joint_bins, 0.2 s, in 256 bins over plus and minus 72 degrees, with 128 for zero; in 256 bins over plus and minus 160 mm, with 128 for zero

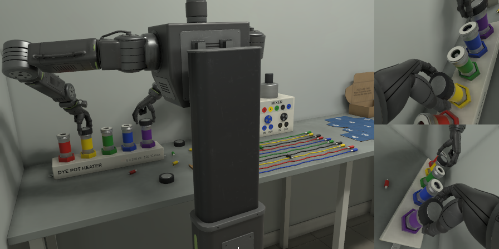R joints 100 13 -129 93 97 -16 2, 485 61 181, 1 -1 -100, 28 96 0, 62, tips 13 2 105, 20 77 105, 5 77 105, -9 35 50, -19 34 46. L joints 95 73 -123 103 89 -26 -6, 495 325 178, 0 0 -100, -82 57 0, 62, tips 13 -2 105, 20 -77 105, 6 -77 105, -8 -34 53, -18 -33 47. Torso joints 897. Base. Camera -825 452 528, 88 -40 -27, -43 -90 -4

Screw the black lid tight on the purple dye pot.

113 132 149 117 144 104 81 196 128 128 128 128 128 128 128 128 128 128 128 128 128 127 130 124 129 132 136 86 119 186 197 128 128 128 128 128 128 128 128 128 128 128 129 128 128 129 129 128 128 128
